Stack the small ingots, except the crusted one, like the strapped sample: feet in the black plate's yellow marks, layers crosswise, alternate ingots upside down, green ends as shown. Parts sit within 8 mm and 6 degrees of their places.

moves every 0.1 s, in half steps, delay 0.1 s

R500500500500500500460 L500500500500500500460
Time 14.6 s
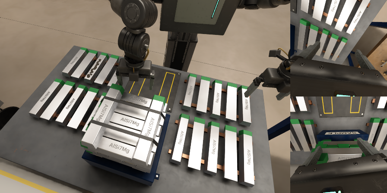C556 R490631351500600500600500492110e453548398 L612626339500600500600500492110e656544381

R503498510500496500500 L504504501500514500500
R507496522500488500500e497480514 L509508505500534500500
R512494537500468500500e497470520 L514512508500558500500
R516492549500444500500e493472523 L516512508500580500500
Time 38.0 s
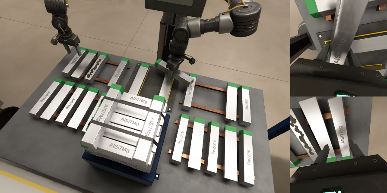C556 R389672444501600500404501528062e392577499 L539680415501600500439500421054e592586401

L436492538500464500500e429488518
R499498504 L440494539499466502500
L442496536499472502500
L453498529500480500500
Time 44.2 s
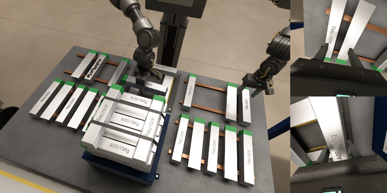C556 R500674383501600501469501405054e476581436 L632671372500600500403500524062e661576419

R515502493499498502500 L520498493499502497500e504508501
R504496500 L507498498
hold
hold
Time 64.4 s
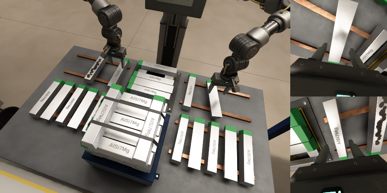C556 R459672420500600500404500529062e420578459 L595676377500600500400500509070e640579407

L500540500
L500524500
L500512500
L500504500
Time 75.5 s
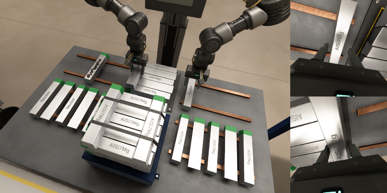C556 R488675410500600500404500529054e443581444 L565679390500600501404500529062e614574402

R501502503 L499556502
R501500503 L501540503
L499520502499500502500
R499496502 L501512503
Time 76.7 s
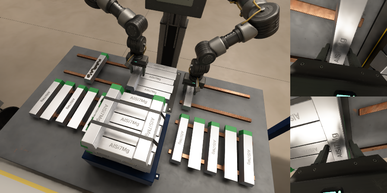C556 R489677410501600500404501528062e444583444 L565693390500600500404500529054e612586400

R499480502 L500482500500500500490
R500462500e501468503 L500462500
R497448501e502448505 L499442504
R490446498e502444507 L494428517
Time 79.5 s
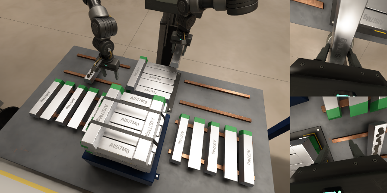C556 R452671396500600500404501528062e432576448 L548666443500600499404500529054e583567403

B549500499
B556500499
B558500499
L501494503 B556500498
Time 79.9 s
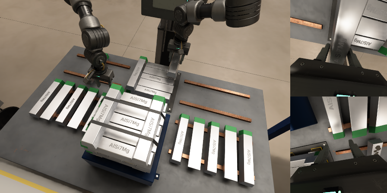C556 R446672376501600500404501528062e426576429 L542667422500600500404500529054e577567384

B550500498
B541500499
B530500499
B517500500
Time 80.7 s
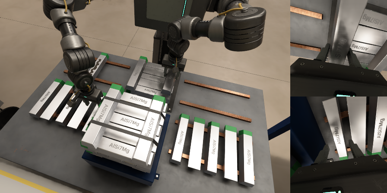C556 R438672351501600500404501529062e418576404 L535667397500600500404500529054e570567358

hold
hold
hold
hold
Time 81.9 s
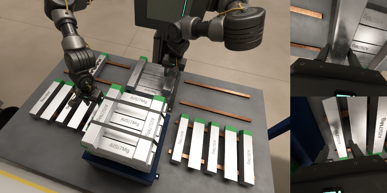C556 R439674351501600500404501529062e419578403 L535668397500600500404500530054e570568358

R498570499 L500530496
R500570500 L500528500
R501558503 L501520503
R501538503 L501508503
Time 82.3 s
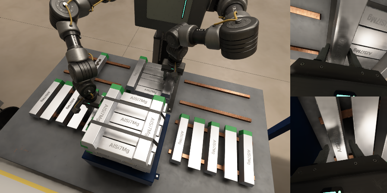C556 R438687351501600500404501529062e420587402 L534675396500600500404500529054e569575357

R499522502 L501502503
R500510500 L499500502
R500504500
hold
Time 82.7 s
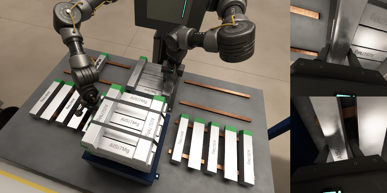C556 R438693351501600500404501528062e421591401 L535677396500600500404500529054e569578357

hold
R499498502500500500460 L500500500500500500516
R499498502500500500460
R500500500500500500460
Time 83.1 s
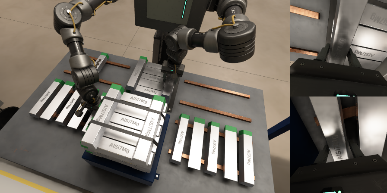C556 R438693351501600500404501528060e421591401 L535677396500600500404500529054e569578356

R500500500500500500490
R500498500500500500490
R500492500500500500490 L500490500
R500482500 L500478500
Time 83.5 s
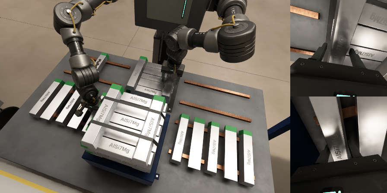C556 R438693351501600500404500528054e421591401 L535677397500600500404500529070e569578356

R500460500 L502456501
R502436501 L505442498
R503414508 L513448483
R506408517 L522464465
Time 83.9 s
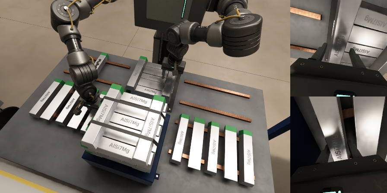C556 R438687351501600500404501529054e420587402 L534669396500600500404500529070e571570357

R512422537 L532484439e576480492
R516442559e463456531 L540496417
R522460583e456466537 L546502402
R528470600e455472541 L547504398
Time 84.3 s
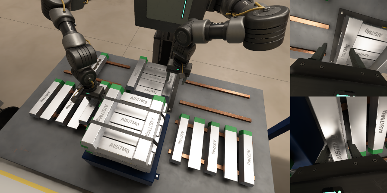C556 R440673358500600500404500529054e413577407 L540665384500600500404500529070e586566356

R538476608e463478535 L546504395
R550476605e476482525 L541504391498498499500
R565478595e498488506 L538508388
R578482583e519486488 L535512389
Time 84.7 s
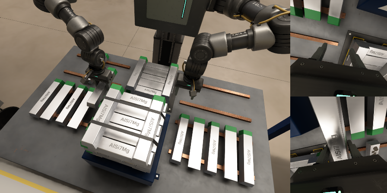C556 R447668379500600499404500529054e405572414 L549666362500600500404500528070e603567356

R590486568e544488469 L533512391
R602488558e564490456 L530512387
R610490544e583494446 L528514387
R612492532e594494444 L524514391
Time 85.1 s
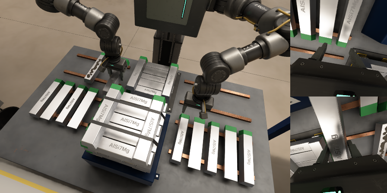C556 R465666393500600499404500529054e413570409 L556668338500600501404500528070e607570356

R616494527e602498445 L522512403498498499500
R617494525e611498450 L517510421
R613494523e612498459 L510506446
R609494522e611498467 L506502468
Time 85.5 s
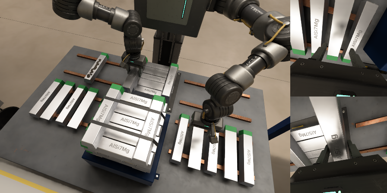C556 R488666399500600500404500529054e433570397 L561671318501600501404500527070e602573355

R595496519e599502475 L501500485e494510500
R577498516e578504485
R551502511e557508491
R528504506e534508496 L499498502
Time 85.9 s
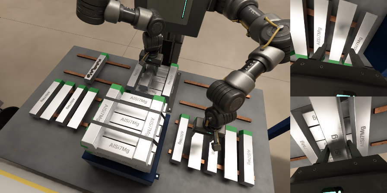C556 R508666403500600500404500529054e454571392 L562671313500600500404500527070e600575354

R510502502e515504499
Re506496502
hold
R499492502
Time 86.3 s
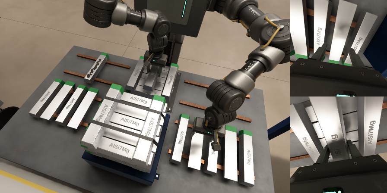C556 R512668403500600500404500529054e458572391 L562671313501600500404501527070e600575354

hold
R499496502 L499504502
R499504502 L501514503
R499516502 L501530503
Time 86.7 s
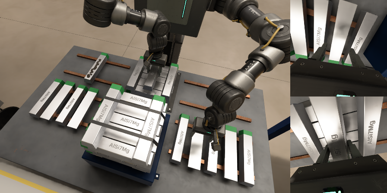C556 R512668403500600500404500528054e458572391 L562672314501600500404501527070e600575354

R502530501 L501550503
R502532501 L501556503
R499526502 L501548503501500503500
R499514502 L499530502
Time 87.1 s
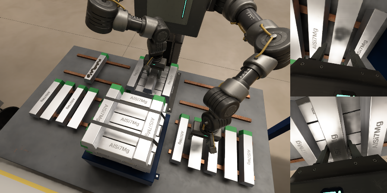C556 R512675403500600500404500528054e459578390 L562682314501600500404500527070e599581353

R501506503 L499516502
R501500503 L499506502498500499500
hold
hold
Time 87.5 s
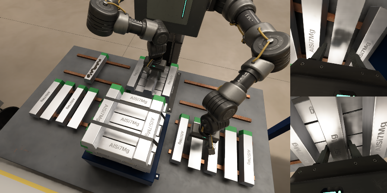C556 R512677403500600500404500528054e459580390 L562685314500600500404500527070e599585353

hold
R499500502500500500516 L500498500500500500460
L500498500500500500460
L499500502500500500460
L499500502500500500460
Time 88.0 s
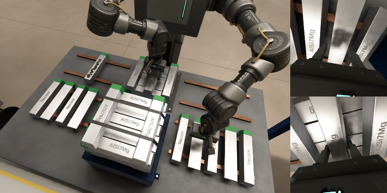C556 R512677403500600500404500528062e459580390 L562685314500600500404500527060e599585353

L500500500500500500460
L500500500500500500490
R500496500 L500494500500500500490
R500486500 L500488500500500500490
R500470500 L500470500
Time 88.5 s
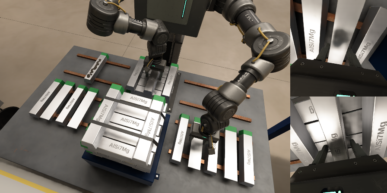C556 R512677403500600500404500528070e459580390 L562685314500600500404500527054e599585353

R499450502 L499446502
R489444502 L496430511
R472452500e468454511 L493424525
R451470494e446468514 L488436549
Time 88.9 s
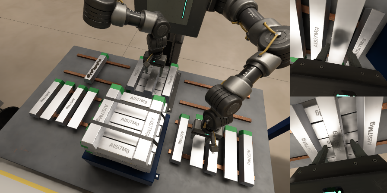C556 R510667403500600500404500528070e458573391 L562676315500600500404500527054e601580354

R428488488e425484517 L481454574
R409498485 L477466594
R395500484 L473464605
R389500482 L472462613e516472508
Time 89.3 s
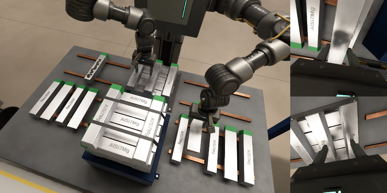C556 R495665400500600500404500528070e443569395 L558668330500600500404500527054e607572356

R390500480 L470464615502502501500e500472506
R392502474 L468468612e488476504
R393504466 L463470610e471476502
R398506459500498500500 L457474608e451480501
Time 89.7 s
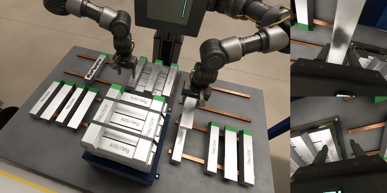C556 R472665395500600500404500528070e421569404 L552662353500600500404500527054e608567357

R399506456 L451478608e436480499
R401508450 L443482605e421482500
R406508443 L440484603e407484503
R410510434 L434488601500504500500e390488508
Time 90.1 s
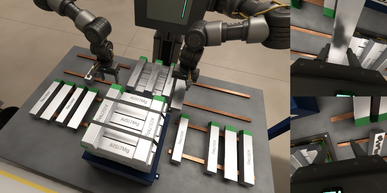C556 R451667385501600501404501527070e406571414 L542658375500600500404500527054e596564356

R414512429 L429490597e381492515
R417514426 L432494590e388492520
R421514427 L441498576e404496523
R429512433497498501500 L457502557e426500521
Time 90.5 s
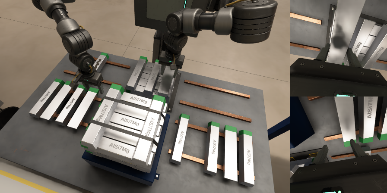C556 R433669370501600501404501527070e403573416 L528658394500600499404500528054e573562359

R441510441 L474504535e452508514
R457506456 L487502517502500501500e478504507
R473504469 L498500506e494500504
R487502482 Le501494503
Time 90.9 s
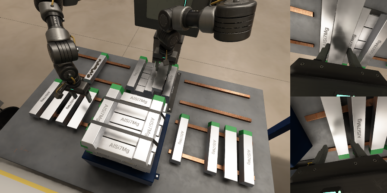C556 R422671359501600500404501527070e406576413 L523660400500600500404500529054e562564362

R495500496
L499492502
hold
hold
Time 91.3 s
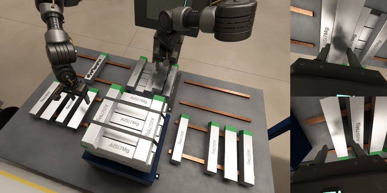C556 R420672358500600500404500526070e407576412 L523660400500600500404500529054e562563362

hold
hold
L500494500
L500494500
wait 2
R500508500 L502502501
R503522499 L502510501
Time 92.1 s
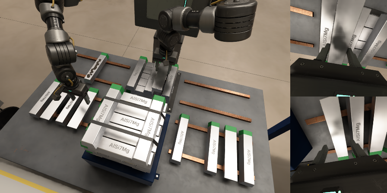C556 R420672358500600500404500527070e407576412 L523660400500600500404500529054e562563362

R503540499 L502522501
R500552500 L502530501
R500550500 L502530501498500499500
R500540500500500500500 L502522501
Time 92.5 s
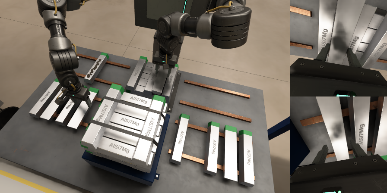C556 R421681357500600500404500527070e407581411 L523666400500600500404500529054e561568361

R502522501 L502508501
R501510503 L501502503
R501504503
hold
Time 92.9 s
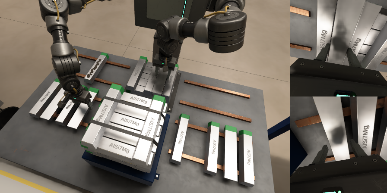C556 R421685357500600500404500527070e408585410 L523669400500600500404500529054e560572360

hold
hold
R500498500500500500460 L500502500500500500510
R500498500500500500460 L500502500500500500508
R500498500500500500460
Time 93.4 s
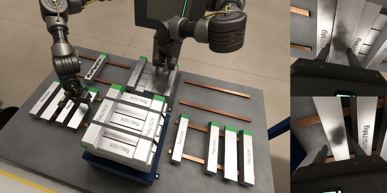C556 R421685357500600500404500527070e408585410 L523669400500600500404500529054e560572360

R500500500500500500460
R500498500500500500490 L500500500
R500492500500500500490 L501492498
R500480500500500500490 L504484495
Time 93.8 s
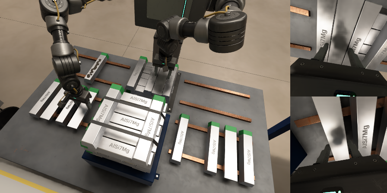C556 R421685358500600500404500527054e408585410 L523669400500600500404500529062e560572360

R500458500 L512476485
R504436501 L521474472
R514424514 L536486450
R526430527 L550498431e584494481
